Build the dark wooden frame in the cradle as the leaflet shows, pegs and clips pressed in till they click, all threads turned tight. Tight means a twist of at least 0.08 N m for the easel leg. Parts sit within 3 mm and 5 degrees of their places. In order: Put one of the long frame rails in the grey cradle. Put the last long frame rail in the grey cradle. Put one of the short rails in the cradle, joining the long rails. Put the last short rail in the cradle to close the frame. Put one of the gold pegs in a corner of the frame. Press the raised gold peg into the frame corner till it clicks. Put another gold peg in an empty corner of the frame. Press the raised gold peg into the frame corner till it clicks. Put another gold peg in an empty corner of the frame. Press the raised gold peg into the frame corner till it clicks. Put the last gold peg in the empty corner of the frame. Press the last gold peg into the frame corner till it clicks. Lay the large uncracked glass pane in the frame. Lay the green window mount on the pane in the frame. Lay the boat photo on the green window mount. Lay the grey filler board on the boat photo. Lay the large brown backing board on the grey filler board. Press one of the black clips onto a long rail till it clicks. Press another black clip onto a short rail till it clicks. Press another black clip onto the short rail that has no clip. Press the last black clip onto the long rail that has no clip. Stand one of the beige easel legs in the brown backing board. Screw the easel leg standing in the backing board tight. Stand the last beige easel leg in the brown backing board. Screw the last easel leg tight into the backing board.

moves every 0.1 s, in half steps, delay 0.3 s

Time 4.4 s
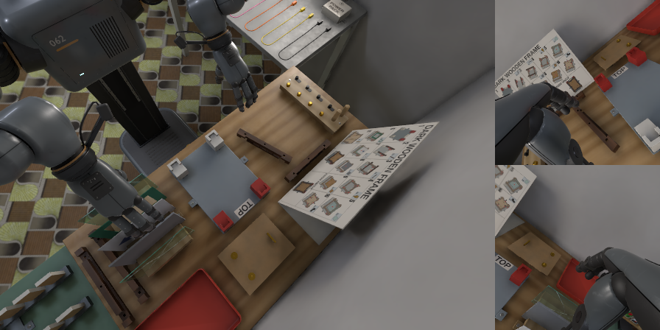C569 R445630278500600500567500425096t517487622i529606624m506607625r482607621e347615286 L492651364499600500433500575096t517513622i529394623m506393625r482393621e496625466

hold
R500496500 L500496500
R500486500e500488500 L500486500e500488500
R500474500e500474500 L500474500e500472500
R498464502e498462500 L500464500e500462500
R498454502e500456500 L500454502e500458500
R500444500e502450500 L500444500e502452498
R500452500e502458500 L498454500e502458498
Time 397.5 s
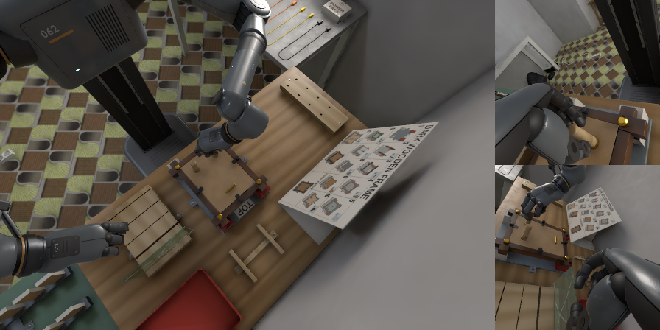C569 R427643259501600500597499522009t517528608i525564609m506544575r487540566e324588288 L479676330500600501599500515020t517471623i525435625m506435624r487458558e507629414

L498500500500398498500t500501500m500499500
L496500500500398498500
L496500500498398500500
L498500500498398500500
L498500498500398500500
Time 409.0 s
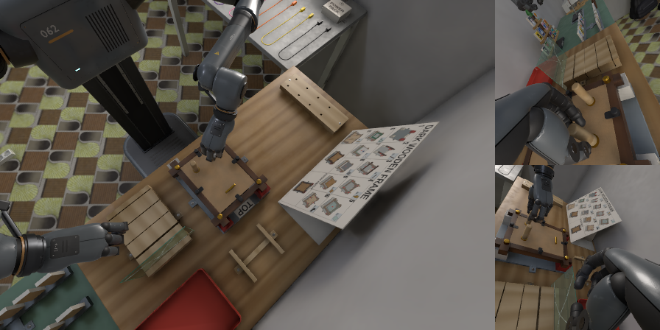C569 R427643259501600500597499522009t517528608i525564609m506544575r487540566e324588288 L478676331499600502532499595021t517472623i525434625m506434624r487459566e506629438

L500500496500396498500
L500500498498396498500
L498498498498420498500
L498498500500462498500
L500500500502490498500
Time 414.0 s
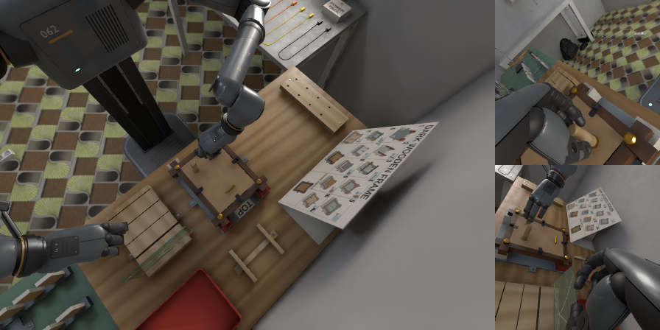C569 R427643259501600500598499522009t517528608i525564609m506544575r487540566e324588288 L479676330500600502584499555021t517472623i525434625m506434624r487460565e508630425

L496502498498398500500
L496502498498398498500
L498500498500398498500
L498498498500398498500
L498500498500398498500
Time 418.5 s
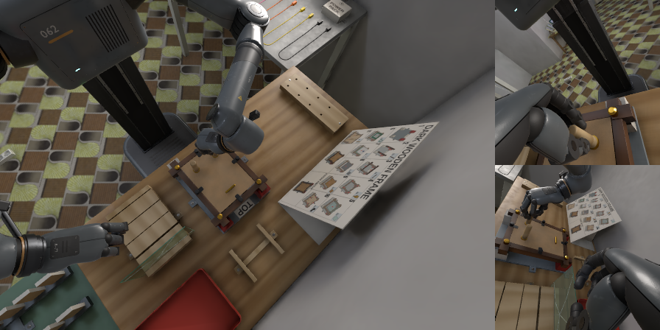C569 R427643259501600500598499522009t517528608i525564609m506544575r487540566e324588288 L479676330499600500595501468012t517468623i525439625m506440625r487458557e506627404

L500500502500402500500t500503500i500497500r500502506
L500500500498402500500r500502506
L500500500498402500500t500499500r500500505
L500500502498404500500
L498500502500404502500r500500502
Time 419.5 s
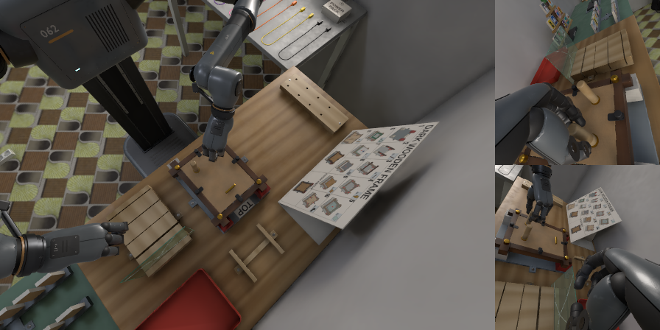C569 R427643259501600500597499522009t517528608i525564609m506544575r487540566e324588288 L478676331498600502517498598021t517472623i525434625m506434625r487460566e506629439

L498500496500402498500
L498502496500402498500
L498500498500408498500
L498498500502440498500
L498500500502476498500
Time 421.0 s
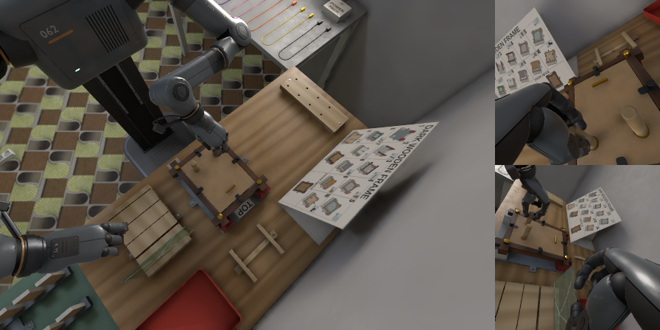C569 R427643259501600500598499522009t517528608i525564609m506544575r487540566e324588288 L479676330499600500413499550012t517469624i525441625m506440625r487460567e494653421

L500502504500580500500t502474490i499513495m500509494r500500497
L500500504498594502500t503471488i499515494m500511494
L502500504498596502500i499515494r500500497
L502500502500596500500m500512495r500500497
L502500502500594500500t503474489
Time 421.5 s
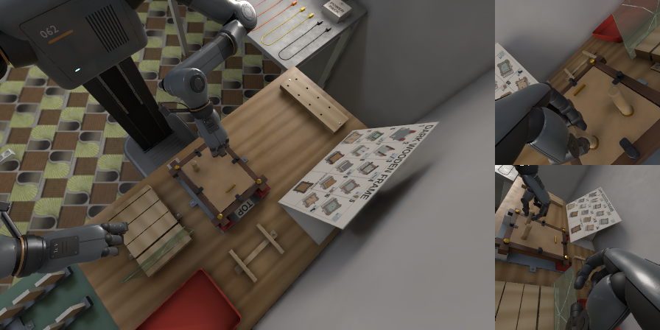C569 R427643259501600500598499522009t517528608i525564609m506544575r487540566e324588288 L478676330499600501450499587008t517467623i525441625m506442624r487460564e499646432

L502500502500594502500r500500497
L502500500500596500500
L502500500498594500500
L500498500500596502500t498474489i499517493m500510495r500499497
L500498500500598502500
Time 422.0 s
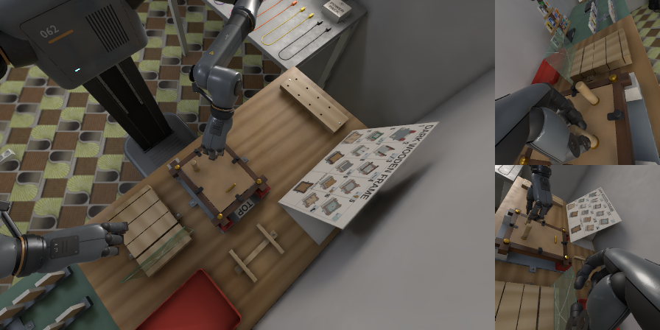C569 R427643259501600500598499522009t517528608i525564609m506544575r487540566e324588288 L478676331500600501537499593008t520466623i525441625m506443624r487459560e506629440

L500500500500484500500
Lt492477490i498520492m500507496r500499499
L496498506498472500500
L500500502
hold
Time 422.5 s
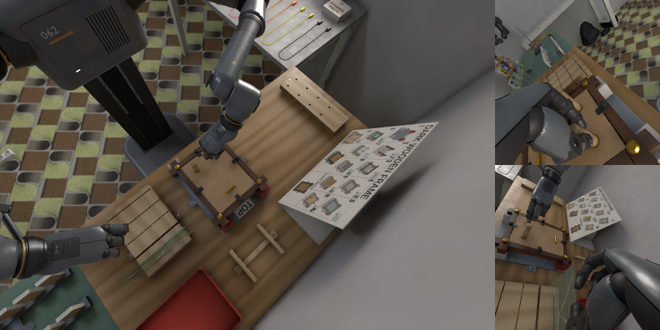C569 R427643259501600500598499522009t517528608i525564609m506544575r487540566e323588288 L479676330500600501571500571006t522464623i525439625m506444624r487458557e509625431

hold
hold
L498500502500514500500t495472487i498522491m500512494r500499500
L498500500500528500500t496467483i498525489m500515492
L500500498502532500500t496466483
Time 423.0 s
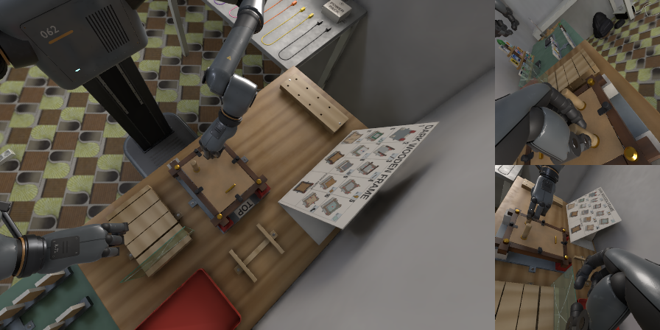C569 R427643259501600500598499522009t517528608i525564609m506544575r487540566e324588288 L479676330500600500567500574007t521465623i525439625m506443624r486458557e508625434

L498500500502530500500t496466482i498526488
L498500502502524500500t495466482
L500498500500496500500
L500498500
hold
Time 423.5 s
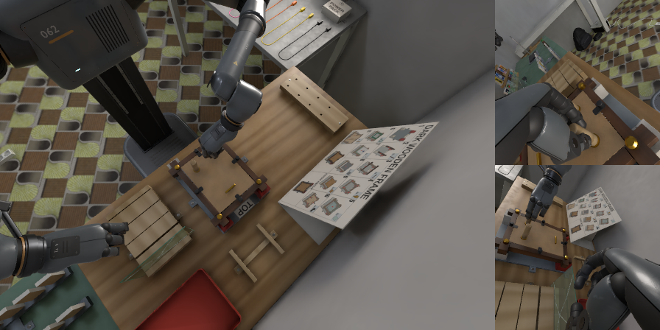C569 R427643259501600500598499522009t517528608i525564609m506544575r487540566e324588288 L479676330500600499582500557006t521464623i525439625m506445623r486457557e509625430

hold
Lt497466482
Lt497474488i498520492m500510495
Lt498491497i499507498m500503498
Lt501500500i500499500m500499500
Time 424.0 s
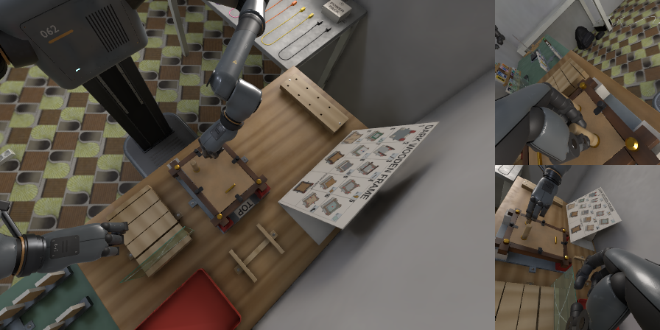C569 R427643259501600500598499522009t517528608i525564609m506544575r487540566e324588288 L479676330500600499580500560006t519464623i525439625m506445624r486457557e509626430

Lt500501500i500499500
Lt500501500i500498500m500498500
Lt500502500i500498500m500497500
Lt500505500i500496499m500492500r500501501
Lt499507500i500496499m500490500r500501505
Lt498505500i500498499
Lt498502500m500497501r500501505
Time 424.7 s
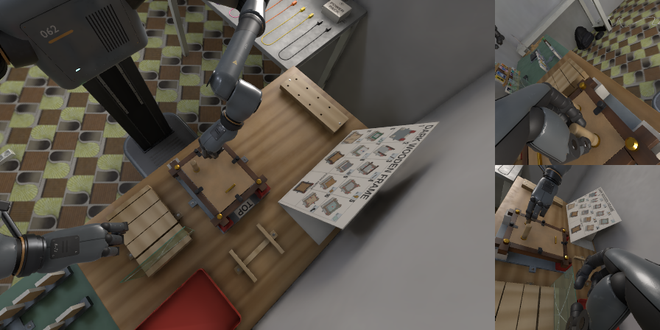C569 R427643259501600500598499522009t517528608i525564609m506544575r487540566e324588288 L479676330500600499580500560012t519468623i525436626m506442624r486457557e509626430

Lr500501505
hold
Lr500501504
Lr500501502
hold
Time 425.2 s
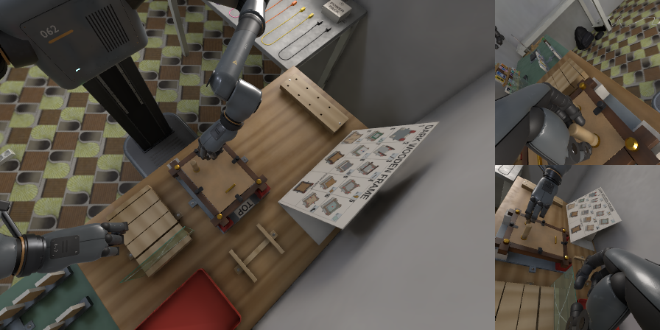C569 R427643259501600500598499522009t517528608i525564609m506544575r487540566e324588288 L479676330500600499580500560024t517473623i525433624m506433625r487459563e509626430

hold
L500490500
L500480500
L500468500
L500458502
L500458500
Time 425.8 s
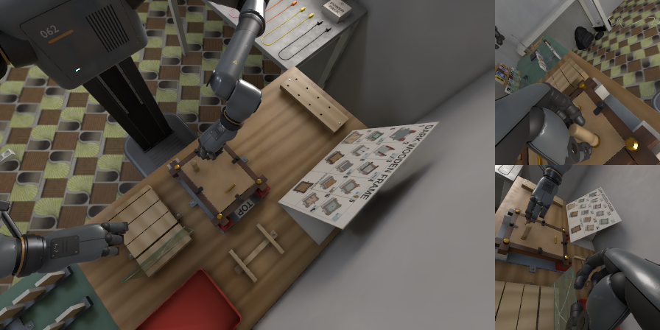C569 R427643259501600500598499522009t517528608i525564609m506544575r487540566e324588288 L479675330500600499580500560024t517473623i525433624m506434625r487460567e509625430

L500466500
L500480500
hold
hold
hold
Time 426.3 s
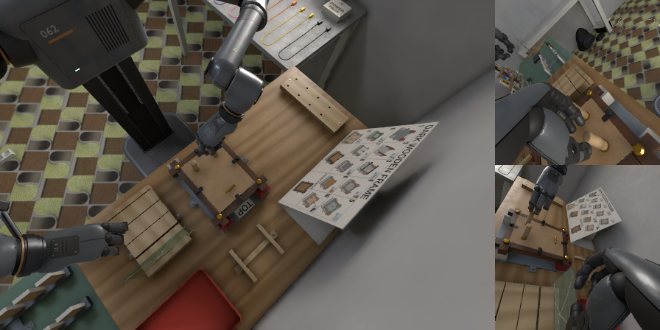C569 R427643259501600500598499522009t517528608i525564609m506544575r487540566e324588288 L479666330501600499580500560024t517473623i525433624m506434625r487460567e510622430

hold
hold
L498500500
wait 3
L488500490500488500500t500503500i500498500m500497500
L476500478500474502500
L462500466500460502500i500498500
L454502458500450502500
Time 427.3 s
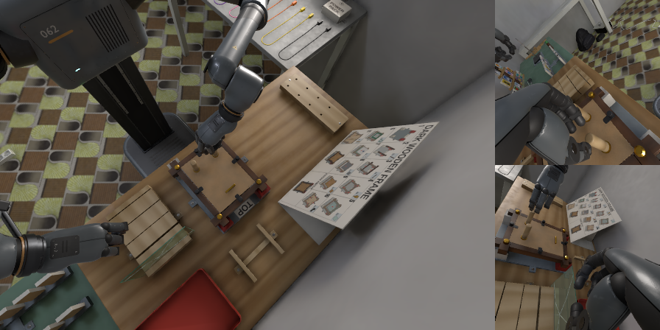C569 R427643259501600500598499522009t517528608i525564609m506544575r487540566e324588288 L479665330501600499580500560024t517473623i525433624m506434625r487460567e510621430

L452502460500450502500
L456500464500456502500
L468500472498466500500
L478500482498476500500
L488500492500488500500
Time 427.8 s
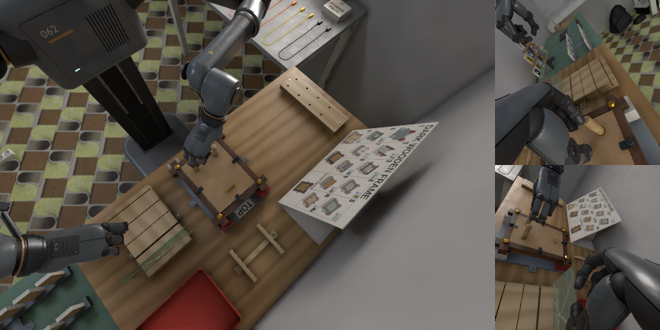C569 R427643259501600500598499522009t517528608i525564609m506544575r487540566e324588288 L469666321499600501553500585029t517476623i526431624m506431625r487460567e509624425

L496500498
hold
hold
L500514504t500497500i500502500m500503500
L498528506t500496500i500501500m500502499
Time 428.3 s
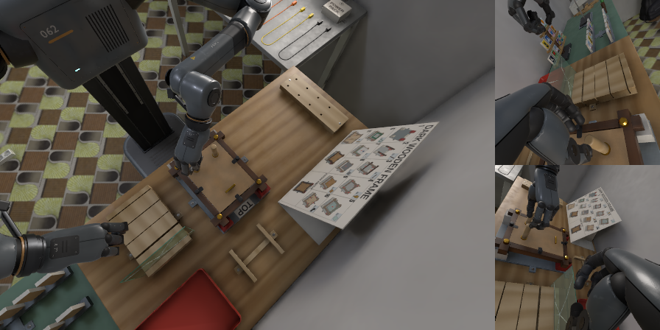C569 R427643259501600500598499522009t517528608i525564609m506544575r487540566e324588288 L464665317499600500536500593029t517476623i526431624m506431625r487460567e508628420

L498536506t501486497i500506499m500507498r500500498
L498538504498502502500t500499500i500501500m500501500r500499500
L500532502t501491498i500505499m500505499r500500499
L500526502500500500500t499506502i500499501m500498501r500500501
L500514500
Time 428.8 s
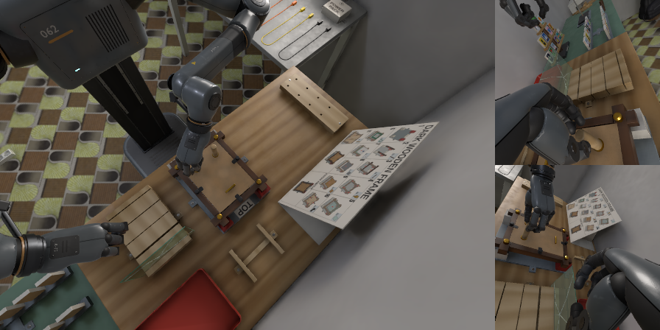C569 R427643259501600500598499522009t517528608i525564609m506544575r487540566e324588288 L464672318499600500536500593017t517468622i525434624m506435624r487460566e507630422

hold
hold
hold
L500498500500502500500t500493500i499506500m500505500
L500498500500504500500
L500498500500506500500t500493500i499506500m500505500
